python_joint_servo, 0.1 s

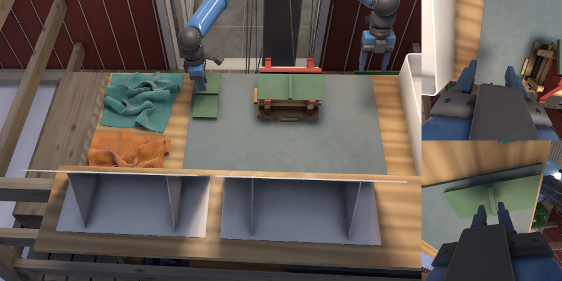R joints 20 -6 100 6 -96 70, 380 -301 89, 0 11 -99, -100 0 0, 26. L joints 14 -13 125 4 -98 -13, 395 280 199, 26 0 -97, 0 -100 0, 60. Torso joints 845. Base. Camera 1501 -99 1366, -56 -10 -82, -7 99 -7
right.servo_j([0.351, -0.105, 1.751, 0.103, -1.678, 1.228])
right.gripper.move(0.026)
left.servo_j([0.246, -0.219, 2.183, 0.066, -1.709, -0.231])
left.gripper.move(0.060)
torso.move(0.845)
base.move(0.000, 0.000, 0.000)

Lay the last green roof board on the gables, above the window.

right.servo_j([0.351, -0.103, 1.734, 0.098, -1.663, 1.227])
